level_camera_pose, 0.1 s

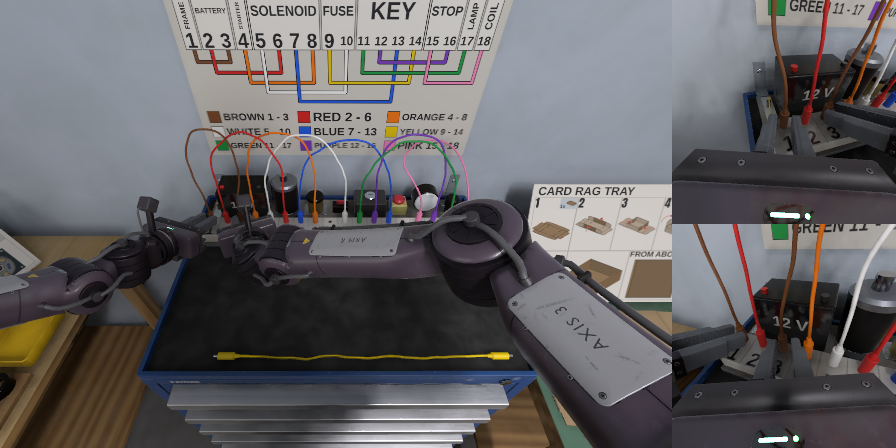R -209 528 523, -37 38 85, 92 0 40, 18. L -290 528 522, 31 37 88, 94 0 -33, 18. Base. Head 0 46. Camera 585, 0 72 69, 100 0 0
R448632381463538585592500540018 L428632381531537588594500467018 B500500500 E500500

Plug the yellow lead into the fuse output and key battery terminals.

R450630377463540584591498541018 L427630377531540586594501465018
